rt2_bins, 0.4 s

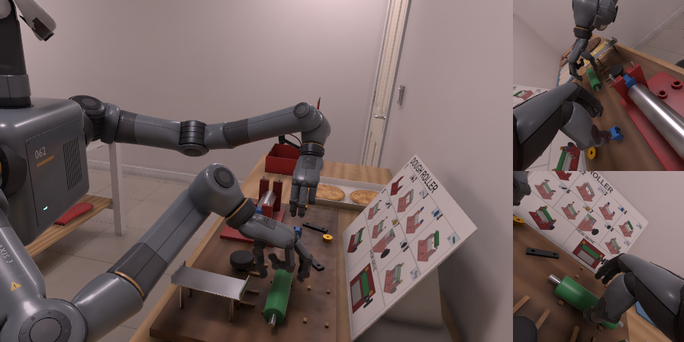R 605 -109 83, 20 -5 -98, 96 -21 20, 60, tips 17 9 124, 27 85 125, 6 85 124, -13 40 67. L 663 131 115, 1 -1 -100, 21 98 0, 38, tips 17 -20 123, 26 -74 125, 6 -74 125, -13 -40 67. Camera 522 -720 509, 3 94 -33, 100 0 7

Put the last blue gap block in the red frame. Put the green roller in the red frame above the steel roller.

0 128 129 127 128 128 128 94 128 128 128 128 128 128 128 128 128 128 128 128 132 130 103 129 131 128 154 128 128 128 128 128 128 128 128 128 128 128 128
